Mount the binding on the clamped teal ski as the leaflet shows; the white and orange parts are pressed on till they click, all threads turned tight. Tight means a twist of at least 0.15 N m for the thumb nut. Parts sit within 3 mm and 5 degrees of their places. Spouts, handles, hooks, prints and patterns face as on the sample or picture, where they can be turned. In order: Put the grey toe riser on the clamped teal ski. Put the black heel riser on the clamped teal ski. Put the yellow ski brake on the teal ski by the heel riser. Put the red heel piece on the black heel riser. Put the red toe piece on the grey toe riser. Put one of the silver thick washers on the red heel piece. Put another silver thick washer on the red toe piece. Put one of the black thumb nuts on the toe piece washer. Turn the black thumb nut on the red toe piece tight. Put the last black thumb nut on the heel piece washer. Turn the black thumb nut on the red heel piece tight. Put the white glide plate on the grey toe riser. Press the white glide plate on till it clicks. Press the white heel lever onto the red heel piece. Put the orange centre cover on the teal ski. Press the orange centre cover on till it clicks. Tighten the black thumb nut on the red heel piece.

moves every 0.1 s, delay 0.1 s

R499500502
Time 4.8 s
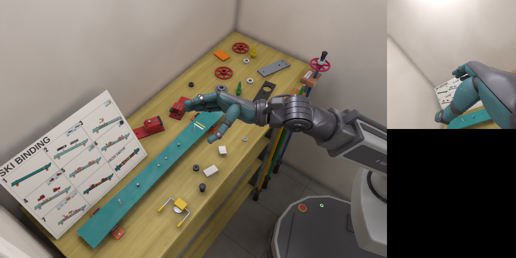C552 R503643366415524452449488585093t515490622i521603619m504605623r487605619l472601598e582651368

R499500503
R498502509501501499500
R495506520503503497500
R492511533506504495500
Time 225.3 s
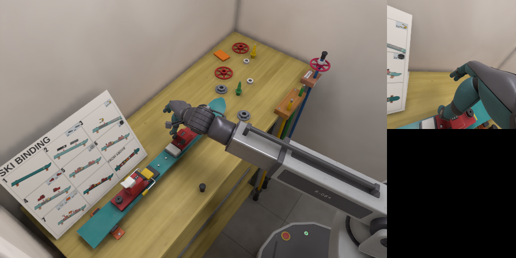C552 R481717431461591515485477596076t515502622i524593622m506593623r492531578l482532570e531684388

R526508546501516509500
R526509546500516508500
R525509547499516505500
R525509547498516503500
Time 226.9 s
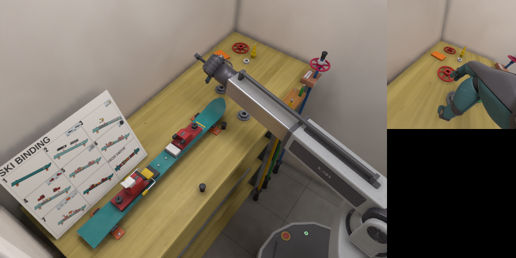C552 R525737509478594525571498571076t515502622i524593622m506593623r492531578l482532570e535693455

R509516520494507496500
R504511511496504497500
R502505504
R500501501499500499500
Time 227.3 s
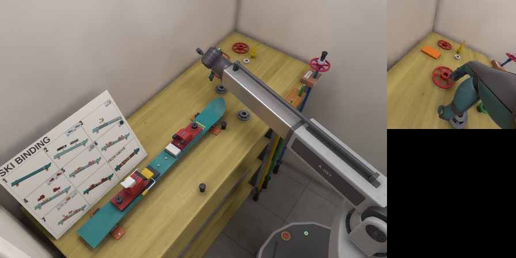C552 R530744518486597518578500562076t515502622i524593622m506593623r492531578l482532570e533697469

hold
hold
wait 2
R499500499
hold
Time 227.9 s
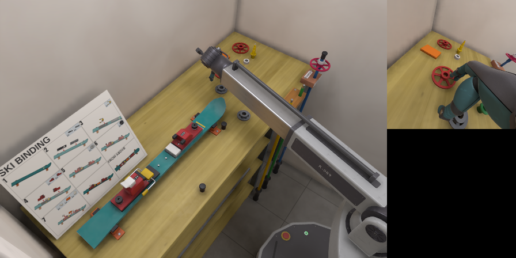C552 R531745519486598517578500562076t515502622i524593622m506593623r492531578l482532570e533697470

hold
R500499499
hold
B500499500
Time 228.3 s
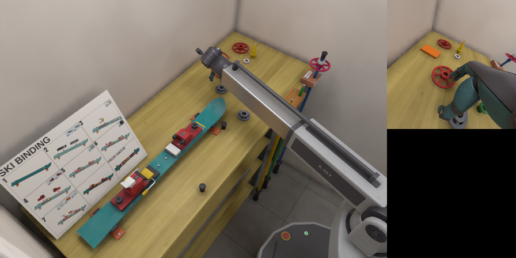C552 R531744518486598517578500562076t515502622i524593622m506593623r492531578l482532570e533697469

R499500500 B501492500
B503479500
B505464500
B506452500
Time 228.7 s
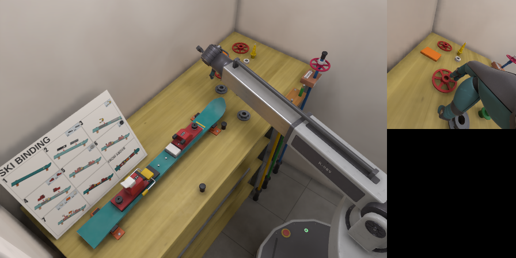C552 R532744524486598517578500562076t515502622i524593622m506593623r492531578l482532570e534697473

B507445500
B507443500
B507446500
B506453500
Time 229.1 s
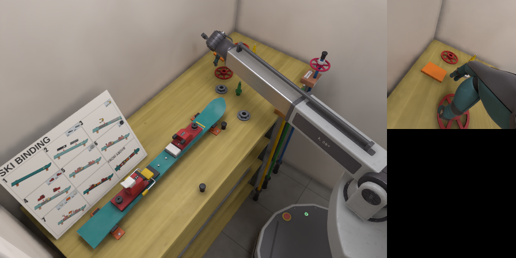C552 R537745548486598517578500562076t515502622i524593622m506593623r492531578l482532570e539697496

B504463500
B503477500
hold
hold
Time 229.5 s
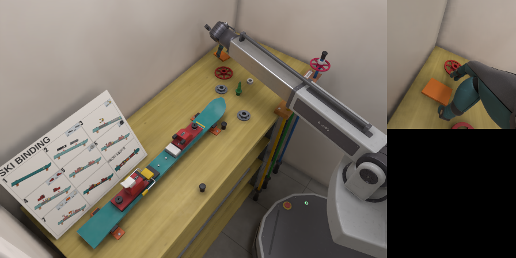C552 R541745561486598517578500562076t515502622i524593622m506593623r492531578l482532570e543696512

hold
hold
hold
hold
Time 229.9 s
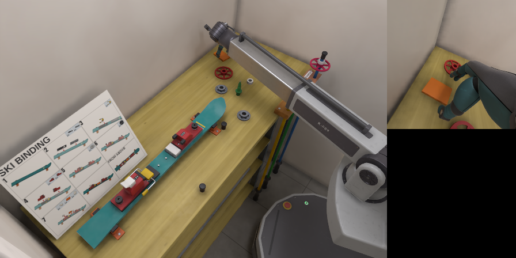C552 R540744561486598517578500562076t515502622i524593622m506593623r492531578l482532570e543697512

hold
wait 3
R499503501t500503500i500496501m500497500
R498506501t500505500i500495501m500496500
R498510502i500495501m500496500
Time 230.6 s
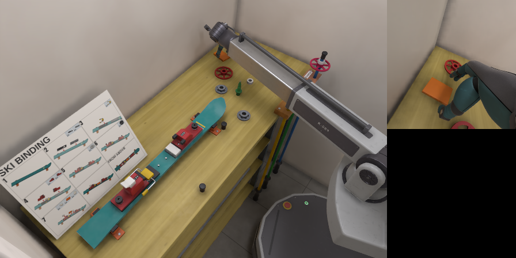C552 R540745561486598517578500562073t515504622i524591623m506592623r492531578l482532570e543697512

R498512502t500504500i500496500m500496500
R498512502m500495500
R499510501t500502500i500497500m500495500
R499506500t500502500i500495500m500495500
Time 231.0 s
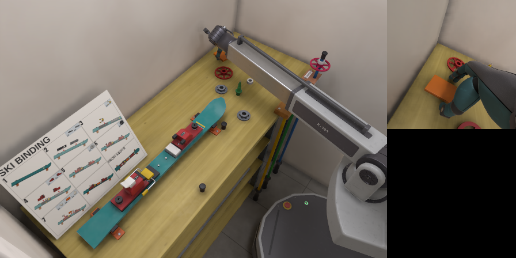C552 R540750562486598517578500562062t515508622i524586623m506586623r492531578l482532570e542701513

R500503500t500503500i500495500m500495500
Rt500503500i500496500m500495500
Rt500504500i500496500m500495500
Rt500504500i500495500m500494500
